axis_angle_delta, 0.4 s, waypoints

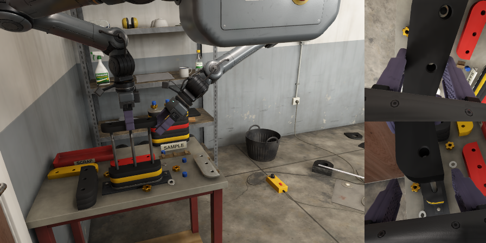R 295 207 227, -1 76 -65, 100 1 0, 76. L 293 307 254, 0 0 -100, 100 1 0, 53. Base. Camera -571 305 573, 91 -20 -36, -24 -97 -5

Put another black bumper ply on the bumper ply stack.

right position: 0.0 0.0 0.0
left position: 0.1 0.0 -0.9; rotation: -0.10 -1.00 0.00 0.1; gripper: 4.3
base: 0.0 0.0 0.0
